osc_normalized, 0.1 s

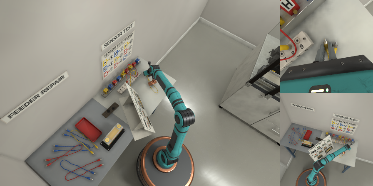R 760 -430 15, 45 -18 -87, -38 -93 0, 13. Camera 302 538 1339, 22 -48 -85, -77 -62 15

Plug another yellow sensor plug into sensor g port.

[-0.002, -0.004, 0.006, 0.000, 0.000, 0.000, 1.00]
